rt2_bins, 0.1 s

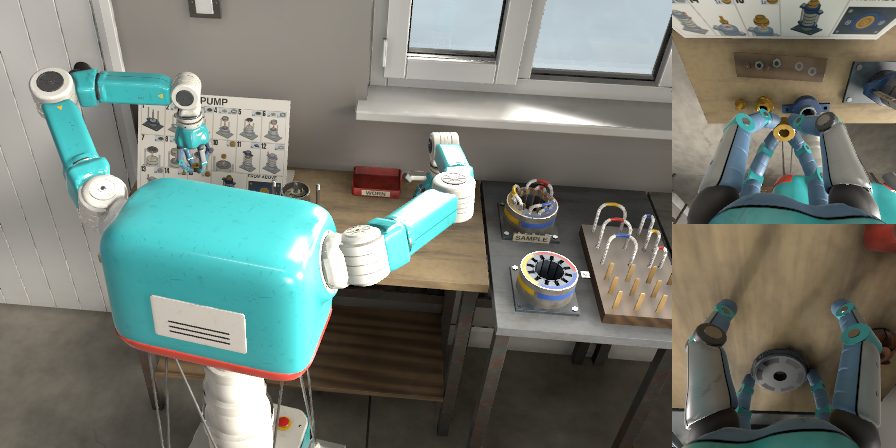R 618 -365 14, 2 1 -100, 86 -51 1, 107, tips 0 -69 123, 69 0 123, 0 51 126, -62 0 126. L 383 223 204, -1 0 -100, 81 -59 -1, 15, tips 0 14 122, 14 0 121, 0 -14 122, -14 0 122. Camera -933 -469 1247, 74 18 -65, 25 -97 2

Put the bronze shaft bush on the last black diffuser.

0 128 128 128 128 128 128 72 128 128 128 128 128 128 128 128 128 128 128 128 128 128 128 128 128 128 255 128 128 128 128 128 128 128 128 128 128 128 128
